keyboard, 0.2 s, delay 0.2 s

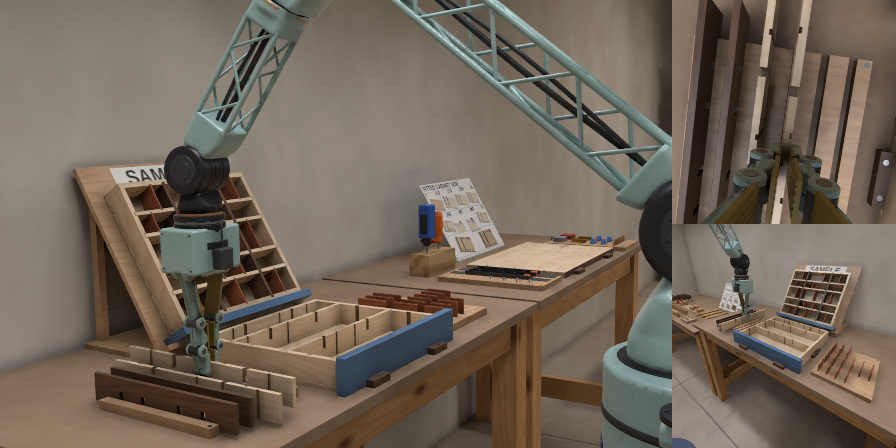R -240 404 1365, 0 100 0, 55 0 83, 8. Camera 477, 0 12 99, 100 2 0

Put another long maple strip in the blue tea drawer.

> d5 r20 w5 q2 x8
